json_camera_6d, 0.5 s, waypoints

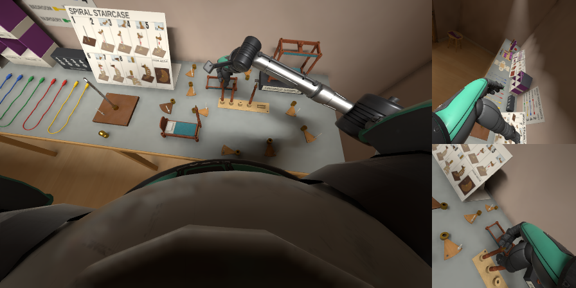R 32 -257 595, 0 34 94, -33 -89 32, 17, tips 15 31 124, 24 63 125, 6 63 125, -10 40 65, -22 39 59. L -460 -299 29, -12 -65 75, 92 -35 -15, 96, tips 15 12 123, 21 -106 124, 4 -106 125, -13 -107 122, -28 -104 102. Base. Head -8 68. Camera 602, 0 -37 -93
{"right": {"position": [0.032, -0.257, 0.595], "rotation": [-0.945, 0.305, -0.116, -0.326, -0.888, 0.323], "gripper": 0.017, "thumb": [0.015, 0.031, 0.124], "index": [0.024, 0.063, 0.125], "middle": [0.006, 0.063, 0.125], "ring": [-0.010, 0.040, 0.065], "little": [-0.022, 0.039, 0.059]}, "left": {"position": [-0.460, -0.299, 0.029], "rotation": [-0.360, -0.675, -0.644, 0.925, -0.349, -0.152], "gripper": 0.096, "thumb": [0.015, 0.012, 0.123], "index": [0.021, -0.106, 0.124], "middle": [0.004, -0.106, 0.125], "ring": [-0.013, -0.107, 0.122], "little": [-0.028, -0.104, 0.102]}, "base": [0.000, 0.000, 0.000], "head": [-0.142, 1.185]}

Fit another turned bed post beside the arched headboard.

{"right": {"position": [0.032, -0.255, 0.600], "rotation": [-0.941, 0.316, -0.121, -0.338, -0.887, 0.314], "gripper": 0.014, "thumb": [0.015, 0.033, 0.125], "index": [0.023, 0.061, 0.125], "middle": [0.005, 0.060, 0.125], "ring": [-0.010, 0.040, 0.066], "little": [-0.021, 0.039, 0.060]}, "left": {"position": [-0.460, -0.299, 0.029], "rotation": [-0.358, -0.678, -0.642, 0.925, -0.348, -0.149], "gripper": 0.096, "thumb": [0.015, 0.012, 0.123], "index": [0.021, -0.106, 0.124], "middle": [0.004, -0.106, 0.125], "ring": [-0.013, -0.107, 0.122], "little": [-0.028, -0.104, 0.102]}, "base": [0.000, 0.000, 0.001], "head": [-0.142, 1.185]}
